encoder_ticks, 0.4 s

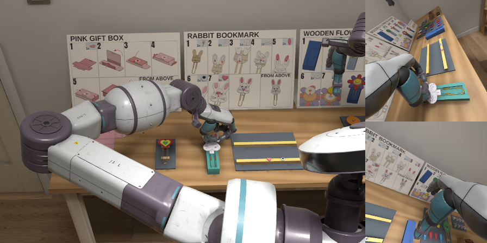R joints 137 38 -75 115 71 -97 73, 705 -51 292, 0 0 -100, 100 0 0, 119, tips 21 -14 152, 30 130 154, 6 130 155. L joints -17 105 44 122 107 -42 -23, 610 289 50, 0 0 -100, -52 85 0, 0, tips 24 -45 133, 27 -71 135, 9 -56 79. Torso joints 290. Base. Camera -373 231 1049, 72 13 -68, 17 -99 -1
3605,2485,1198,3356,2859,944,2875,119,21,-14,152,30,130,154,6,130,155,1859,3242,2550,3440,3262,1565,1790,0,24,-45,133,27,-71,135,9,-56,79,290,0,0,2048

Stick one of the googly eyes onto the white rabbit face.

3605,2485,1198,3356,2859,944,2875,119,21,-14,152,30,130,154,6,130,155,1848,3230,2539,3431,3258,1573,1772,0,25,-51,130,28,-65,132,9,-56,79,290,0,0,2048
